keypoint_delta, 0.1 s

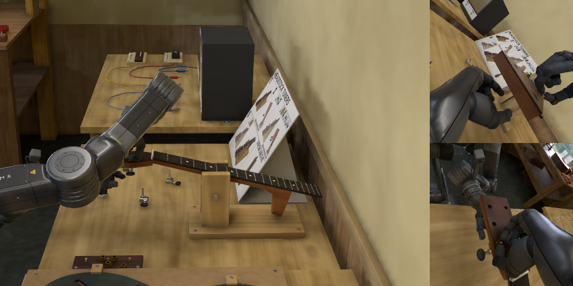R -201 672 1469, 0 100 0, -81 0 59, 2, tips 18 35 107, 18 59 108, 6 44 74, -10 40 66, -21 39 59. L -234 734 1487, 97 -2 -26, -26 0 -97, 16, tips 15 -25 124, 15 -69 125, 7 -44 73, -10 -40 66, -21 -39 60. Base. Camera 865, 1 39 92, 100 -2 0

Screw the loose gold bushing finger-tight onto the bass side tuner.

R499500502497499505501499494t500500500i501497500m500500500r500500500l499500499 L499491545468551450487551452t500500500i500500500m500500500r500500500l500500500 B500500500
